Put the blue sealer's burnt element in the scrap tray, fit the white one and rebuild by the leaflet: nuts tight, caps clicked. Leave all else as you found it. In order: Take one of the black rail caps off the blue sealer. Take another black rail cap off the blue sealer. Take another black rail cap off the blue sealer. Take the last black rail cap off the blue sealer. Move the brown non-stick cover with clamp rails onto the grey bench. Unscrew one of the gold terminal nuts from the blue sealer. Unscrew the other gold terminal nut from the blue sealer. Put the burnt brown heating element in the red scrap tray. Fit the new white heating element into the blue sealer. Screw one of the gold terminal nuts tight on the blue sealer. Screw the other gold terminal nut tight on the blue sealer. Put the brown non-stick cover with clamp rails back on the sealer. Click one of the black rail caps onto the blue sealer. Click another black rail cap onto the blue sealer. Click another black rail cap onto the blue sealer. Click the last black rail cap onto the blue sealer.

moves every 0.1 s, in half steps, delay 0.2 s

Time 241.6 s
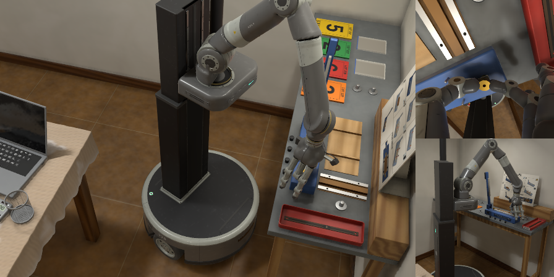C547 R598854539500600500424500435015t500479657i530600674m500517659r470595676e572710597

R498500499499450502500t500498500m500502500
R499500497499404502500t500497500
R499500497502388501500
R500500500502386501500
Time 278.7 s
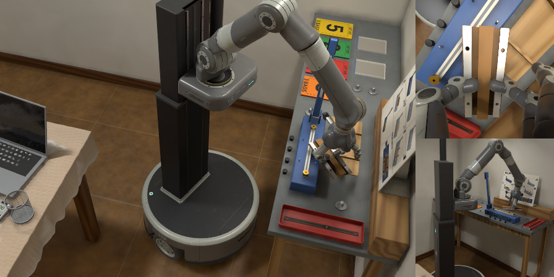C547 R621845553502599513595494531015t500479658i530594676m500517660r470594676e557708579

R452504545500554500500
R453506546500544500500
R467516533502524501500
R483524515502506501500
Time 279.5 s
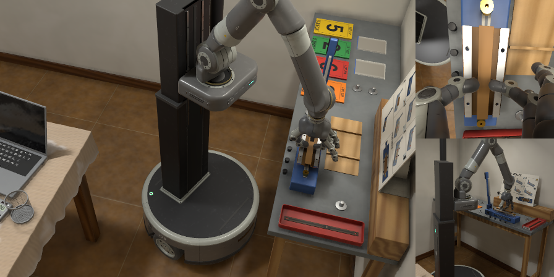C547 R606849567509599511596494474015t500479658i530594676m500517660r470594676e550700590

R500502500501502503500
R499506502501502506500
R501508503t500505497
R500510500
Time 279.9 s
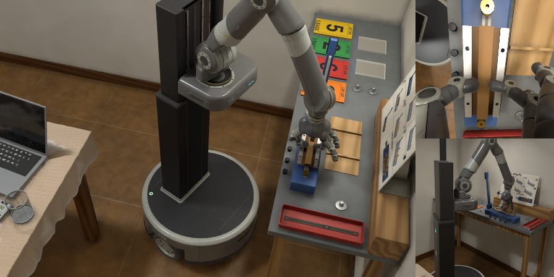C547 R606849567508599511596495474015t500479658i530594676m500517660r470594676e551701590

R499508497
R500508500
R500508500
R500508500
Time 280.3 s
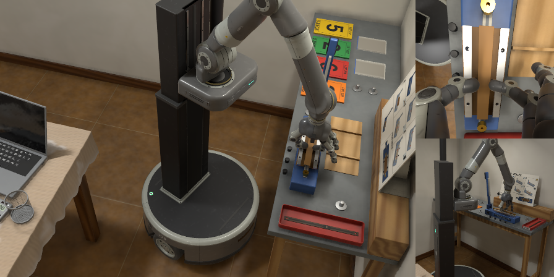C547 R606851567506599511596497474015t500479658i530594676m500517660r470594676e553702589

R500508500
R500508500
R500508500
R500508500
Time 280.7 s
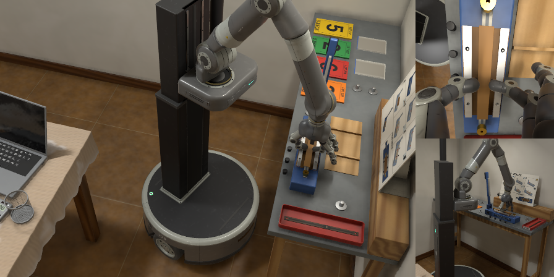C547 R606853567506599511596497474015t500479658i530594676m500517660r470594676e554703588

hold
hold
R500502500t500503498m500495498
R500502500500498500500t500501499m500498499
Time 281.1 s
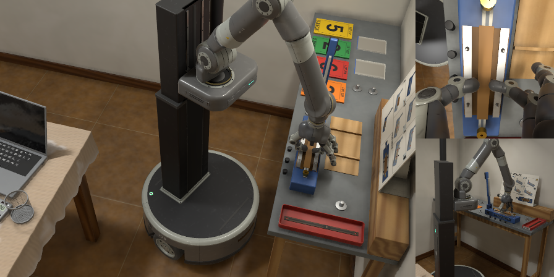C547 R606855567506599511596497474015t500479658i530594676m500517660r470594676e555704587

R500502500500500500500t500499500m500501500
R500502500500504500500t500498500m500502500
R498500499500502500500t500496500m500504500
hold
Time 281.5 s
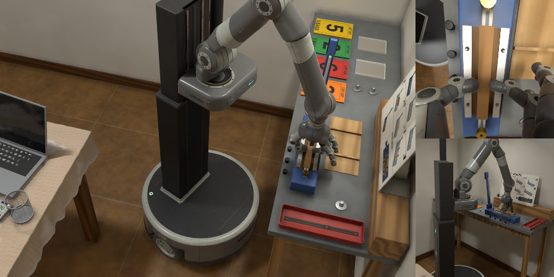C547 R606855567506599511596497473016t500478658i530594676m500517660r470594676e555704587

R500500500500498500500t500498500i500513494m500503500r500513494
Ri500517491r500520489
Rt500501500i500520488r500522486
Ri500516489r500514490
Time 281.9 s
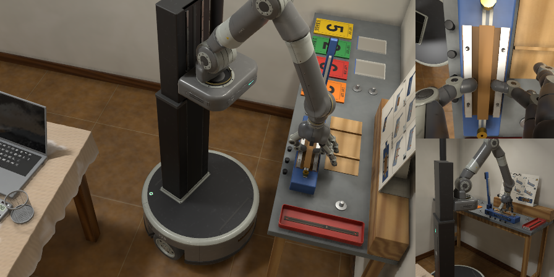C547 R606855567506599511596497474023t500475658i530601673m500521660r470602673e555704587

R500496500i500513490r500511491
R500484500i500508493r500507494
R499472502500504500500i500505496r500505496
R496462499499520502500
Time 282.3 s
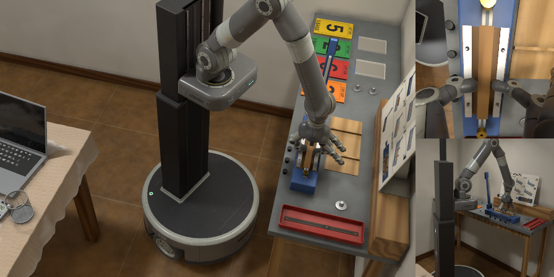C547 R606854567506599511596497474023t500476658i530621660m500522660r470621660e555704587

R492460497496538502500i500501499
R484468492496554502500
R474478485498558503500i500501499
R472490481498546503500i500503498
